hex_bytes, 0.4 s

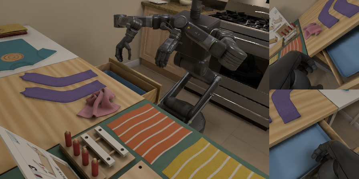R -13 539 1190, 27 83 -49, -91 39 14, 42, tips 15 18 124, 21 76 125, 4 75 125, -12 76 122, -28 78 110. L 189 473 1029, 1 100 0, 68 -1 74, 38, tips 15 -20 124, 21 -73 125, 4 -74 126, -12 -74 122, -28 -76 110. Base. Camera 739, 5 54 84, 100 -9 0

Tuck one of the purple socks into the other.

C7A96983C76D63F5698E48008008008008008008008008008008008008008008007FC8027FF80080080099B800800800800800800800800800800800800800800800800800800
